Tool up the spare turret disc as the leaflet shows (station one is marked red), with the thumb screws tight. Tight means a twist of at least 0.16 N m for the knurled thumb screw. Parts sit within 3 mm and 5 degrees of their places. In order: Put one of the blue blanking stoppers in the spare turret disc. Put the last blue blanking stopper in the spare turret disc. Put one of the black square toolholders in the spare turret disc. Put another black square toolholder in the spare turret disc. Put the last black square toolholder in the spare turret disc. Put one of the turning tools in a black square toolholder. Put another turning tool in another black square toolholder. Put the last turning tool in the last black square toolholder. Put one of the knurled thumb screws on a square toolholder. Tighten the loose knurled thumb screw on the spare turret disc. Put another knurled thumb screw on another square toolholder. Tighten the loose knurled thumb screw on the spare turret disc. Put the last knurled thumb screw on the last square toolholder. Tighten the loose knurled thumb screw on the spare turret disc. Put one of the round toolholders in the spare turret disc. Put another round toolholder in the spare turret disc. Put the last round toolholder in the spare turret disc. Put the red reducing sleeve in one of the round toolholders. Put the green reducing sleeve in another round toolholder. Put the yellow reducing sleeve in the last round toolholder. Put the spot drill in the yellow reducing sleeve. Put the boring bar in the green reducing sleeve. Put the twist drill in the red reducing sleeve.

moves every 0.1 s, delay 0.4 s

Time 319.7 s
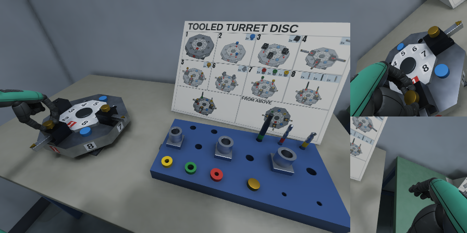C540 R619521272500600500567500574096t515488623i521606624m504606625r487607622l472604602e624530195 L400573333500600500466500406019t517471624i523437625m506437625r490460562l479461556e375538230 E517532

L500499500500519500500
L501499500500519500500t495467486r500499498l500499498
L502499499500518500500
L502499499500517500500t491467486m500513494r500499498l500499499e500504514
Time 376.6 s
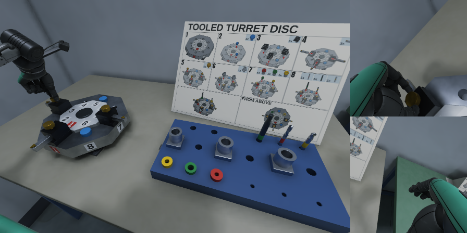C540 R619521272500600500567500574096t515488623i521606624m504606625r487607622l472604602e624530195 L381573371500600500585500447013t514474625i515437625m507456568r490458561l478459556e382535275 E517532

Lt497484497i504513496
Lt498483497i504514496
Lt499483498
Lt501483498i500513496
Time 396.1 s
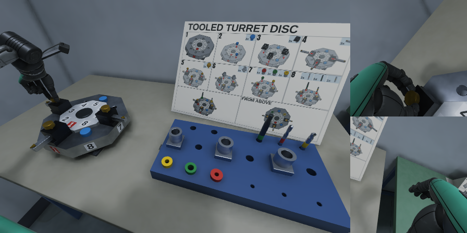C540 R619521272500600500567500574096t515488623i521606624m504606625r487607622l472604602e624530195 L381573370499600500575500434020t516472624i523437625m506438625r490460562l479460556e380536270 E517532

L500500500500528499500t500469487i498516494m500516492l500499498
L500500500500528499500t498470487
L501500500500528500500r499499498l500499499
L502500500500528500500t495470487m499515493l500499499
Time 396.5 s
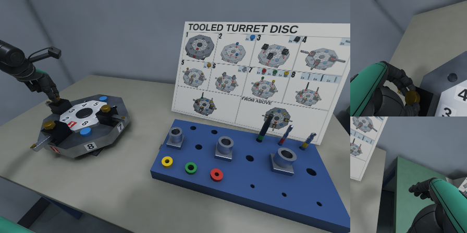C540 R619521272500600500567500574096t515488623i521606624m504606625r487607622l472604602e625530195 L381573370499600500544500410019t518471624i523437625m506438625r490460559l479460553e378538265 E517532

L502499500500529500500
L501499500500496500500t493470488r500498499
hold
Lt493470487
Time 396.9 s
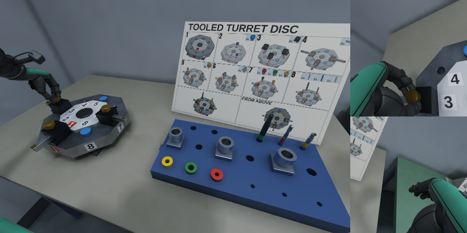C540 R619521272500600500567500574096t515488623i521606624m504606625r487607622l472604602e625530195 L381573370499600500508500400019t521471624i523436625m506439625r490459557l478459552e377538263 E517532

hold
hold
L499500500500505500500
L499500500500509500500
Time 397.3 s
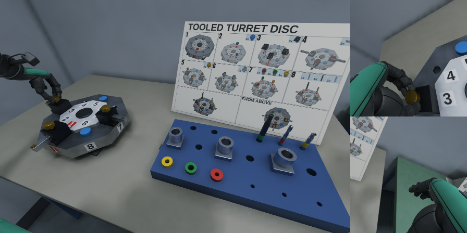C540 R619521272500600500567500574096t515488623i521606624m504606625r487607622l472604602e624530195 L381573370499600500506500400019t518471624i523437625m505438625r490457556l478458551e377538263 E517532

L500500500500512500500t494470487
L500500500500512500500
L500500500500500500500
L500500500500495500500
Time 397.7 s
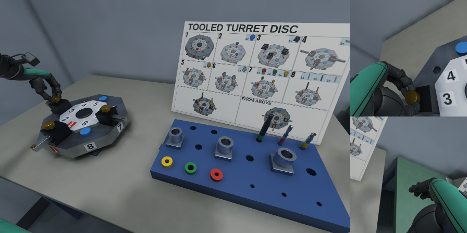C540 R619521272500600500567500574096t515488623i521606624m504606625r487607622l472604602e624530195 L381573370499600500501500400019t518471624i523437625m505438625r490457556l478458551e377538263 E517532

Lt491469487
hold
hold
Lt496473490i499514495m500513493
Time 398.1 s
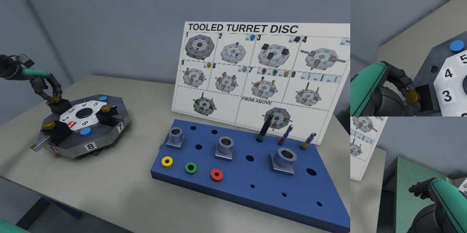C540 R619521272500600500567500574096t515488623i521606624m504606625r487607622l472604602e625530195 L381573370499600500498500400019t519471624i523437625m505439625r490457556l478458551e377538263 E517532

Lt496487496i499506498m500506497
Lt500501500i499500500m500499500
Li499499500
Lt499501500i500498500m500498500
Lt499501500i500498500m500498500
Lt499503500i500496500m500496500
Lt497504500i500495500m501494500r500502504l501502502
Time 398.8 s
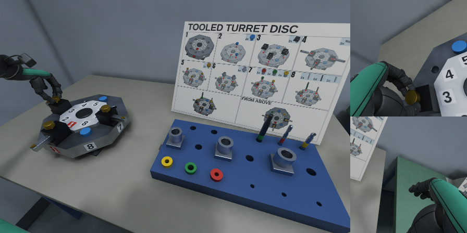C540 R619521272500600500567500574096t515488623i521606624m504606625r487607622l472604602e624530195 L381573370499600500498500400023t519474624i523435625m505437625r490457556l478458551e377538263 E517532

Lt497503500i500497500l501503503
Lt497501500r500502507l501502506
Lr500500504l500501505
Lt499499500i501500500m500499500r500500502
Lr500500502l500500502
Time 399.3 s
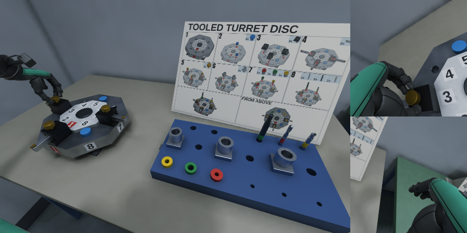C540 R619521272500600500567500574096t515488623i521606624m504606625r487607622l472604602e625530195 L381574370499600500498500400032t517477624i523430625m506431625r490459559l479460553e377538263 E517532

Lr500500502l500500502
Lr500500502
Lr500500502
L500496500t500504500i500495500m500495500
L500486500t500510500i500490500m500490500r500501501
